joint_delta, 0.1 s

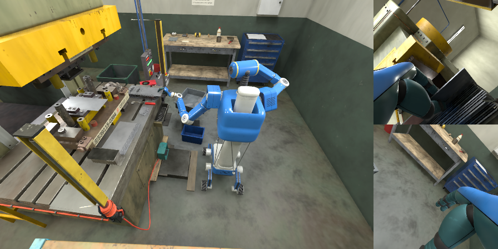R joints 72 59 -41 115 65 -98 62, 562 -142 515, 0 0 -100, 100 0 0, 96, tips 15 -12 123, 21 106 124, 4 106 125. L joints -9 37 28 95 -70 -65 86, 358 779 413, 2 96 -26, -1 -26 -97, 0, tips 14 -37 124, 20 -49 125, 4 -50 124. Torso joints 483. Base. Camera -1070 326 1336, 71 7 -70, 11 -99 0

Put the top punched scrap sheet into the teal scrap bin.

R500501500501500500500500 L501502505508511501486501t505466483i498523487m501509496 B500500500
